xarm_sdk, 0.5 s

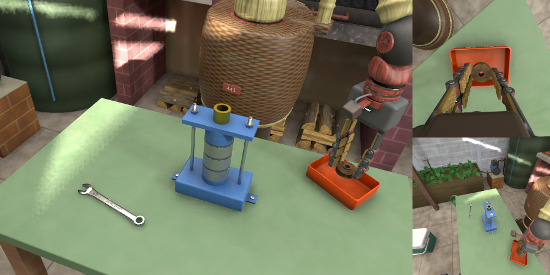R 451 381 69, -1 -1 -100, 46 89 -1, 40. Camera 1091 317 547, -72 -31 -62, -44 89 6
arm.set_servo_cartesian([451.2, 380.8, 68.8, -179.4, -0.1, 152.9])
arm.set_gripper_position(256)

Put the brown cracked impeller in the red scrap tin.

arm.set_servo_cartesian([450.9, 380.5, 37.8, -179.8, -0.2, 153.4])
arm.set_gripper_position(216)
